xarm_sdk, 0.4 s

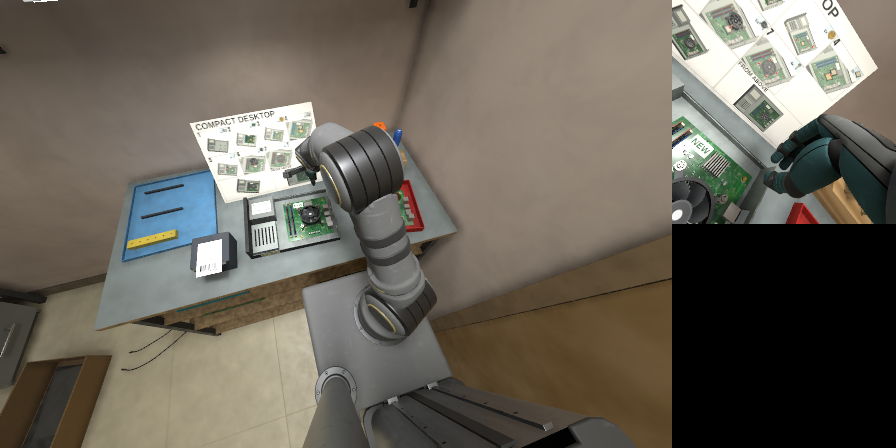R 529 73 152, -10 -5 -99, 99 -10 -9, 11, tips 13 24 104, 17 47 105, 4 49 105. Base. Camera 4 141 744, 48 -14 -86, -28 -96 0
arm.set_servo_cartesian([528.8, 73.0, 152.4, -174.7, 3.7, 84.7])
arm.set_gripper_position(120)
arm.move_thumb(13.0, 24.3, 104.4)
arm.move_index(17.5, 47.3, 105.3)
arm.move_middle(3.7, 49.3, 105.2)
base.move(0.0, 0.0, 0.0)

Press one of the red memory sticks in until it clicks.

arm.set_servo_cartesian([489.4, 162.4, 96.4, -172.6, 1.0, 87.3])
arm.set_gripper_position(0)
arm.move_thumb(13.1, 31.0, 104.4)
arm.move_index(17.5, 41.7, 105.5)
arm.move_middle(3.7, 41.9, 105.3)
